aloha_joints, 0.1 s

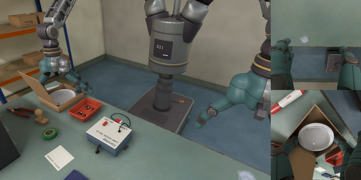R joints 19 69 13 61 -36 46 -127, 877 -298 798, 10 9 -99, -70 71 0, 148, tips 0 -89 233, 37 164 206, 0 87 236, -37 169 202. L joints 20 59 -9 51 -12 61 71, 824 562 935, 0 0 -100, 1 -100 0, 202, tips 0 120 232, 37 -117 235, 0 -117 235, -37 -117 235. Torso joints 179. Camera 1321 471 1347, -72 -44 -54, -53 85 2
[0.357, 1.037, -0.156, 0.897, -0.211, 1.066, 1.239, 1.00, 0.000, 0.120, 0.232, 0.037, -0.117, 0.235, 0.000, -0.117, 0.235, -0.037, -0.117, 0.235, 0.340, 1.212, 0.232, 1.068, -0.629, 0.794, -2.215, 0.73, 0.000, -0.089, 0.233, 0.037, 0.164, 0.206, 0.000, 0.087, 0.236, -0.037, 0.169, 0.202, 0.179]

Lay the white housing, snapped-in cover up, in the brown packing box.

[0.357, 1.037, -0.156, 0.896, -0.211, 1.066, 1.239, 1.00, 0.000, 0.119, 0.232, 0.037, -0.117, 0.234, 0.000, -0.117, 0.234, -0.037, -0.117, 0.234, 0.339, 1.212, 0.231, 1.068, -0.630, 0.794, -2.214, 0.66, 0.000, -0.081, 0.234, 0.037, 0.164, 0.206, 0.000, 0.076, 0.237, -0.037, 0.169, 0.202, 0.179]
